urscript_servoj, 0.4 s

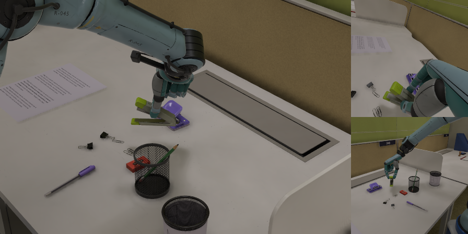R joints -47 0 22 102 51 48 -72, 523 493 868, -26 0 -96, -2 100 0, 7, tips 18 37 147, 19 71 149, 7 53 75, -12 52 67, -26 49 61. Camera 678 -700 1609, -7 84 -54, 100 9 0
servoj([-0.8118, 0.0033, 0.3806, 1.7888, 0.8817, 0.8378, -1.2584])
rq_move(239)
set_thumb([0.018, 0.037, 0.147])
set_index([0.019, 0.071, 0.149])
set_middle([0.007, 0.053, 0.075])
set_ring([-0.012, 0.052, 0.067])
set_little([-0.026, 0.049, 0.061])

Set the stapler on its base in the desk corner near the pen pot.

servoj([-0.6189, 0.0195, 0.3844, 1.7635, 0.8771, 0.8177, -1.2359])
rq_move(255)
set_thumb([0.020, 0.057, 0.141])
set_index([0.022, 0.052, 0.142])
set_ring([-0.012, 0.052, 0.066])
set_little([-0.025, 0.049, 0.061])
